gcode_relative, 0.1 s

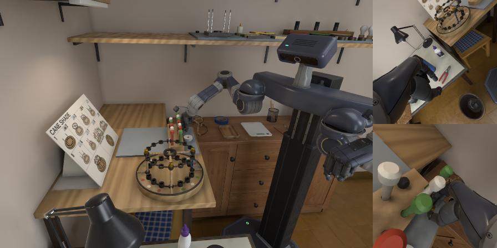R 266 -508 29, 0 0 -100, -22 -97 0, 17, tips 16 30 124, 23 63 125, 6 61 126, -10 40 66, -21 40 59. L 248 299 232, 0 -1 -100, -82 57 0, 7, tips 15 -31 125, 15 -62 125, 6 -44 74, -10 -41 66, -21 -39 59. Base. Camera 892 497 639, -48 -76 -44, -85 52 3

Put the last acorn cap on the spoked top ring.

T1 G91 G1 X-0.1 Y0.0 Z-0.5 A0.0 B0.0 C0.0 S9.9
T1 M100 (thumb) -0.4 1.1 0.0
T1 M100 (index) 0.0 -1.9 0.0
T1 M100 (middle) 0.0 -2.6 0.0
T2 G91 G1 X0.0 Y0.0 Z0.0 A0.0 B0.0 C0.0 S6.7
